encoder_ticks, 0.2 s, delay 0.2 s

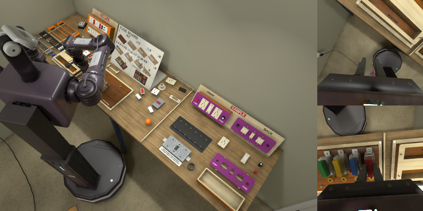R joints 94 -2 -113 78 -68 8 21, 462 59 83, 0 -1 -100, 50 87 0, 17. L joints 108 70 -120 111 -76 1 -50, 420 345 130, 0 0 -100, 0 -100 0, 24. Torso joints 808. Base. Camera -430 -647 1270, 52 10 -85, 20 -98 0
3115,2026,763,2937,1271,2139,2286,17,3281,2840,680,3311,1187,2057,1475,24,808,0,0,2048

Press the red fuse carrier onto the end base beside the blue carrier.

3110,2024,760,2931,1276,2136,2283,0,3281,2839,680,3309,1188,2058,1474,24,807,0,0,2048
